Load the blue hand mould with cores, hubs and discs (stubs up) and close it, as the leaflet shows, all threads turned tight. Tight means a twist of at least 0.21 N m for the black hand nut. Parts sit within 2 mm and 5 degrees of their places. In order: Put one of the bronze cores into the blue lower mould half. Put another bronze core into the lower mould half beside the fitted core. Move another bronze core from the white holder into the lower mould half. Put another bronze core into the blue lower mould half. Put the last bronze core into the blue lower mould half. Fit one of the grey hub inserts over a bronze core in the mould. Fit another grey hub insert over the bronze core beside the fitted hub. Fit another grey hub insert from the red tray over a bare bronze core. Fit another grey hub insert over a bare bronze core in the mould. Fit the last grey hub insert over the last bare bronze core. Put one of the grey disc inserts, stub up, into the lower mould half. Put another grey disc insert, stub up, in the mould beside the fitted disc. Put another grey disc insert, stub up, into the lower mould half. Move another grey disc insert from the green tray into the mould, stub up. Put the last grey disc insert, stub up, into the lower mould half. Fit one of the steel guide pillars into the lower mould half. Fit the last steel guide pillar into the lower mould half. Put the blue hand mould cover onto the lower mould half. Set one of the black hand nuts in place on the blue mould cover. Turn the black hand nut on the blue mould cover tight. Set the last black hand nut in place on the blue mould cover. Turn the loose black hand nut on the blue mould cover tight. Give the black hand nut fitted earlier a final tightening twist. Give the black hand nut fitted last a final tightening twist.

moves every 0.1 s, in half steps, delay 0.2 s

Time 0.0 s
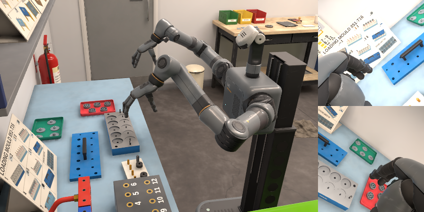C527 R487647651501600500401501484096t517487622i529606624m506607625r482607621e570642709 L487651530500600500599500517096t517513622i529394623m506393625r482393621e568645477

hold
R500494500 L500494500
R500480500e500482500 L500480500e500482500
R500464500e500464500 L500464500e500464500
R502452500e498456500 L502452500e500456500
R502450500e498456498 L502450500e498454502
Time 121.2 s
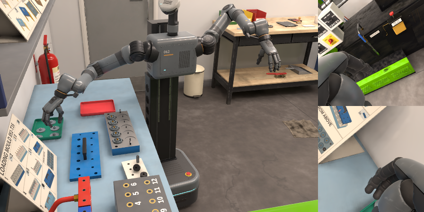C527 R372705595500600502423501436033t517522623i526571624m506572624r487540567e409672697 L653648660500600500457500590096t517513622i529394623m506393625r482393621e619599769

R450522502499536498500
R451522504500536500500
R451522504500536500500e499496468
R454522505500534500500
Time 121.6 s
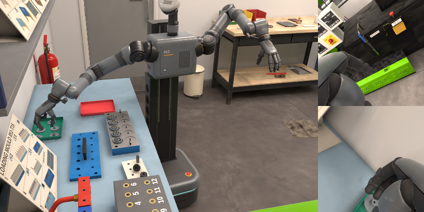C527 R361710595502600501408502460033t517522623i526571624m506572624r487540567e410674690 L653648660500600500457500590096t517513622i529394623m506393625r482393621e619599769

R460526503500528500500
R471530502500522500500
R482528501
R491526501498504501500
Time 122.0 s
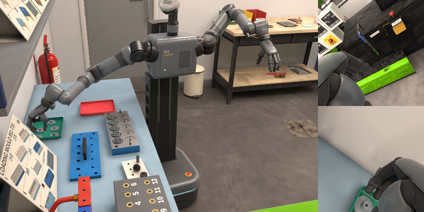C527 R351716596503600501401503485033t517522623i526571624m506572624r487540567e410673683 L653648660500600500457500590096t517513622i529394623m506393625r482393621e619599769

R497516502
hold
hold
hold
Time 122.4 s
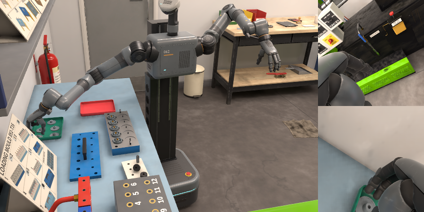C527 R348721596503600500401503490033t517522623i526571624m506572624r487540567e411675681 L653648660500600500457500590096t517513622i529394623m506393625r482393621e619599769

R497506507t500505500i500496500m500495500
R491514512
R491518512501500502500i500496500m500495500
R494520509t500504500i500496500m500495500
R498520504t500503500i500496500m500495500
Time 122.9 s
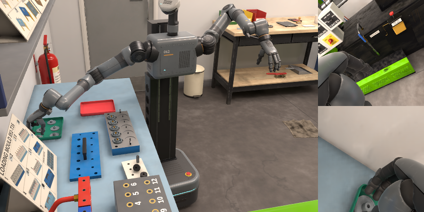C527 R347722598503600500401503490027t517525623i525569625m506568625r487540567e411675682 L653648660500600500457500590096t517513622i529394623m506393625r482393621e619599769

R500516500t500503500i500496500m500495500
Rt500504500i500495500m500495500
R500504500t500504500i500496500m500495500
Rt500504500i500496500m500495500
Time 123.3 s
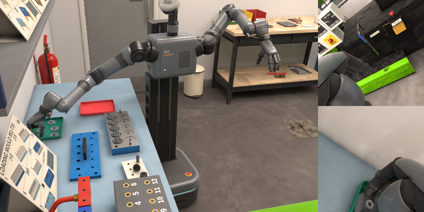C527 R346726599502600500400502490018t517529624i525564624m506563625r487540567e412676682 L653648660500600500457500590096t517513622i529394623m506393625r482393621e619599769

R500504500t500504500i500496500m500498500
Rt500499500i500496500m500501500
R500502500t500499500i500495500
R500494500i500495500
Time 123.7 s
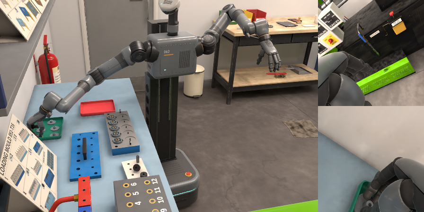C527 R346726599502600500400502490010t517532624i525559625m506558625r487540567e412676682 L653649661500600500457500590096t517513622i529394623m506393625r482393621e619599769

R503484501t500504499i500500499m500498499
R509468499t501509498i500500499m500496499r500500498
R520456497500498500500r500500497
R546454495500488500500t501506499i500499500m500497499e491490524
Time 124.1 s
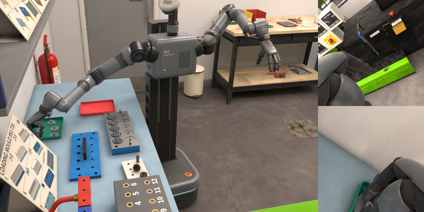C527 R347725599502600501400502490010t517531624i524555625m506559625r487540567e411676682 L653648660500600500457500590096t517513622i529394623m506393625r482393621e619599769

R575460492502478499500i500497499m500496498r500500497
R591464492502476499500t500506498i500496499r500500497
R599464489500474500500t500508498m500495498
R603468489500474500500t500509497i500496499r500500497e501502525
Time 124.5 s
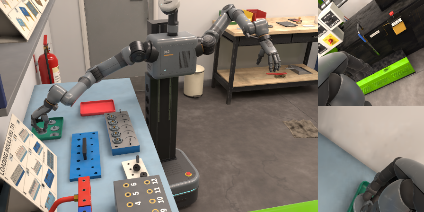C527 R356716598502600501402502482008t517534624i524557625m506559625r487540564e410675687 L653648660500600500457500590096t517513622i529394623m506393625r482393621e619599769

R605474488502474499500t500510497m500495498e501500518
R605484488501474497500r500500497e503502512
R608490488501472497500r500501497
R608496488502472499500
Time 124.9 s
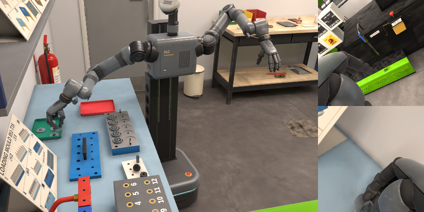C527 R379708595501600501407501463007t517534623i524556624m506559625r487540560e411676693 L653648660500600500457500590096t517513622i529394623m506393625r482393621e619599769

R608498488502474499500
R608500488501474497500r500501499e500502493
R607502487499472498500e498498489
R607502487500472500500e499500482
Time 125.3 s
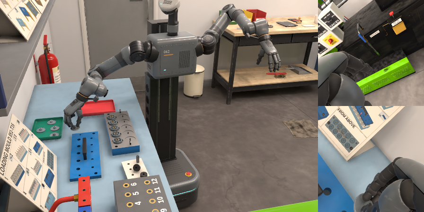C527 R402707593501600502416502445007t517534623i524556624m506559625r487541557e412677694 L653648660500600500457500590096t517513622i529394623m506393625r482393621e619599769

R608500488502474499500e499502475
R608500488502474499500e499500468
R606500489499472498500e503500466
R605500488499472498500e504500460
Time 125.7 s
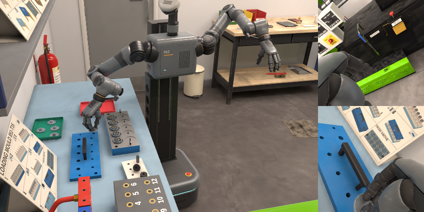C527 R426707590501600502430502429007t517534623i524556624m506559625r487542557e411677690 L653648660500600500457500590096t517513622i529394623m506393625r482393621e619599769

R605500488502474499500e505500450
R605500488502474499500e508500444
R603502489499474498500e511502444
R590508490499476498500
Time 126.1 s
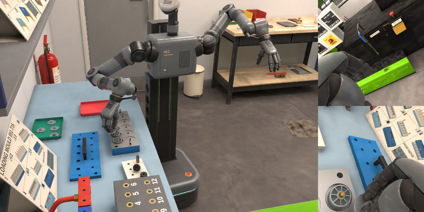C527 R450707587500600503446502416007t517534623i524556624m506559625r487542557e412676680 L653648661500600500457500590096t517513622i529394623m506393625r482393621e619599769

R572514491501480497500
R542520496499488498500
R518524499
R503516501
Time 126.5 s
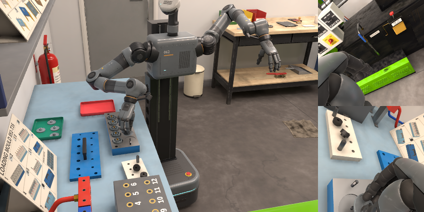C527 R470709585500600503462503408007t517534623i524556624m506559625r487542557e415677669 L653648660500600500457500590096t517513622i529394623m506393625r482393621e619599770

R500506500
R500500500502500499500
hold
hold
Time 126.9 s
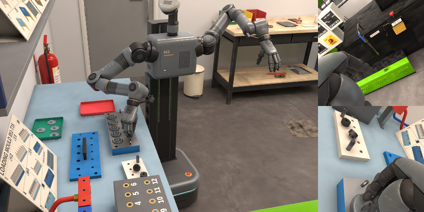C527 R472712585501600502463502407007t517534623i524556624m506559625r487542557e415678669 L653648660500600500457500590096t517513622i529394623m506393625r482393621e619599770

R497502499
R495504499498500501500
R493506497
R493506497
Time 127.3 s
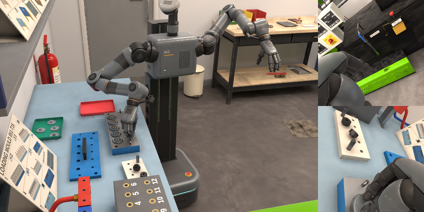C527 R472713585501600503463503407007t517534623i524556624m506559625r487542557e415678669 L653648660500600500457500590096t517513622i529394623m506393625r482393621e619599769

hold
Rt501509497i500496498m500494497r500501500
hold
hold
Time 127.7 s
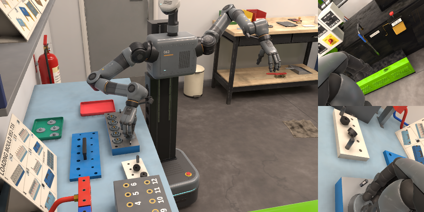C527 R471714584500600502463502407007t517534623i524556624m506559625r487542557e415678669 L653648660500600500457500590096t517513622i529394623m506393625r482393621e619599769

R502502499
R502504499501500502500
R500506500
R500508500
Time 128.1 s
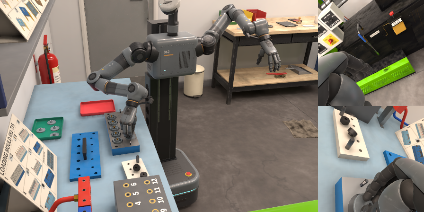C527 R471714584500600502463502407007t517534623i524556624m506558624r486543557e415678669 L653648660500600500457500590096t517513622i529394623m506393625r482393621e619599769

R500510500
R500510500
R501510502
R501510502
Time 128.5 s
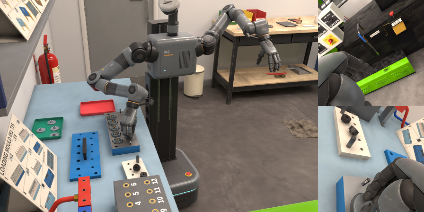C527 R471715584500600503463502407007t517534623i524556624m506558624r486543557e416679669 L653648660500600500457500590096t517513622i529394623m506393625r482393621e619599770

R500508500
hold
hold
hold
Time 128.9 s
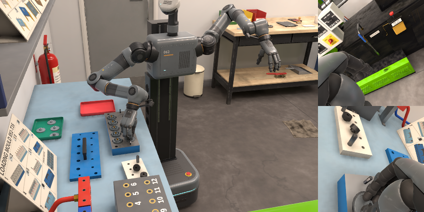C527 R471717584500600503463502407007t517534623i524556624m506558624r486543557e416679670 L653648660500600500457500590096t517513622i529394623m506393625r482393621e619599769

Rt500504499i500498500m500497499
Rt499500500i500499500m500499500
R500498500t500499500i500501500m500501500
R500496500t500499500i500502500m500502500
R501490502t500498500i500503500m500502500
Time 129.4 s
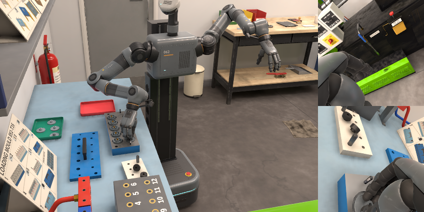C527 R471718584500600503463502407008t517533623i524556624m506559624r486543557e416679670 L653648660500600500457500590096t517513622i529394623m506393625r482393621e619599769

R501482502t500498500i500503500m500503500
R500474500t500493500i501510500m500508500r500499504e496490493
R499468498r500498506e497488490
R491460494500502500500i501508500r500497507e497488490
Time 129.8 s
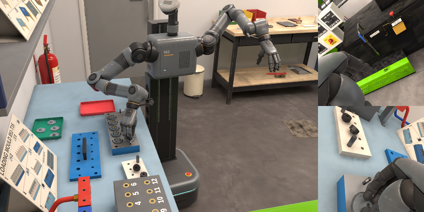C527 R471715584500600503463502407013t517531623i525559624m506561625r486543557e416679669 L653648660500600500457500590096t517513622i529394623m506393625r482393621e619599770

R479454485500504500500r500498506
R458456469500508500500
R440462455500514500500
R428468448500516500500r500500501
